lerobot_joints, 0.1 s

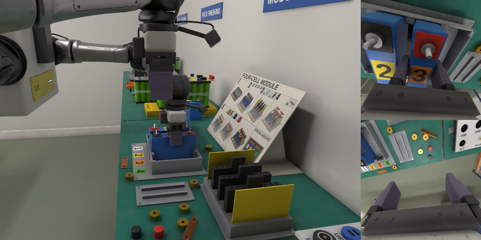R joints 129 69 -114 109 107 -99 38, 441 -401 1063, 0 0 -100, 0 -100 0, 94. L joints 90 -3 -103 76 93 -77 81, 508 -118 835, 0 0 -100, 5 -100 0, 46. Torso joints 230. Base. Camera 407 -902 1164, 15 94 -32, 99 -15 2
{"right_j1.pos": 129.5, "right_j2.pos": 69.5, "right_j3.pos": -113.7, "right_j4.pos": 109.1, "right_j5.pos": 106.9, "right_j6.pos": -98.6, "right_j7.pos": 38.1, "right_grip.pos": 100, "left_j1.pos": 89.7, "left_j2.pos": -2.7, "left_j3.pos": -103.1, "left_j4.pos": 75.5, "left_j5.pos": 93.2, "left_j6.pos": -77.4, "left_j7.pos": 80.9, "left_grip.pos": 49, "t1.pos": 229.6, "forward.pos": 0.0, "left.pos": 0.0, "turn_left.pos": 0.0}

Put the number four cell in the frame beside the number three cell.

{"right_j1.pos": 129.5, "right_j2.pos": 69.5, "right_j3.pos": -113.7, "right_j4.pos": 109.1, "right_j5.pos": 106.9, "right_j6.pos": -98.6, "right_j7.pos": 38.1, "right_grip.pos": 100, "left_j1.pos": 90.1, "left_j2.pos": -2.5, "left_j3.pos": -102.8, "left_j4.pos": 75.9, "left_j5.pos": 93.4, "left_j6.pos": -77.8, "left_j7.pos": 81.0, "left_grip.pos": 49, "t1.pos": 229.7, "forward.pos": 0.0, "left.pos": 0.0, "turn_left.pos": 0.0}
